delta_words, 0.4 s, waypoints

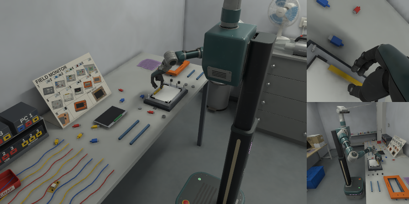R 18 844 1407, 12 99 -7, -84 14 52, 23, tips 15 28 125, 24 66 126, 6 66 125, -10 40 66, -22 39 60. Base. Camera 1715, -1 57 82, 100 2 0

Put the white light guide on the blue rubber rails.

R down 21 near 1 tipaway 0 open 1t500500500i500500500m500500500r500500500l500500500 B500500500
